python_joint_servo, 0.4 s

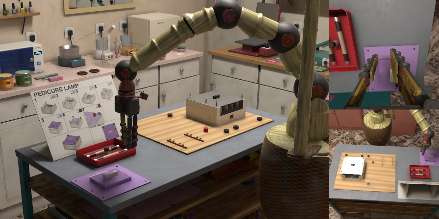R joints -42 32 25 69 -1 55 -40, 550 461 129, 1 -1 -100, -99 14 -1, 31. Torso joints 264. Base. Camera -692 1731 844, 61 -73 -31, -77 -64 0
arm.servo_j([-0.731, 0.551, 0.435, 1.198, -0.016, 0.956, -0.694])
arm.gripper.move(0.031)
torso.move(0.264)
base.move(0.000, 0.000, 0.000)

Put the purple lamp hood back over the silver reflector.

arm.servo_j([-0.823, 0.732, 0.381, 1.029, 0.004, 0.988, -0.613])
